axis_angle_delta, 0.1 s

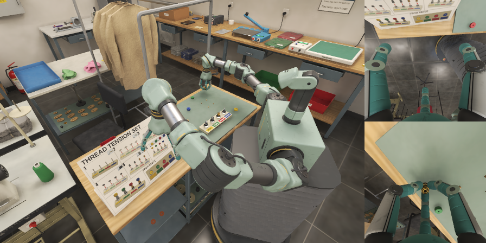R 462 -665 862, 0 0 -100, 2 100 0, 12, tips 0 -14 146, 12 7 146, -13 7 145. L 503 214 1125, 0 0 -100, -9 -100 0, 142, tips 0 82 147, 71 -41 147, -71 -41 147. Base. Camera 306 666 1664, 20 -73 -66, -97 -24 -3

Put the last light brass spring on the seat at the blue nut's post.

right position: -2.8 4.3 1.8; rotation: 0.76 0.61 -0.23 0.1; gripper: 0.0; thumb: 0.0 0.9 -0.4; index: -1.3 -0.7 -0.7; middle: 1.1 -0.6 -0.6
left position: 0.0 0.0 0.0; rotation: -0.54 -0.84 0.03 0.1
base: 0.0 0.0 0.0
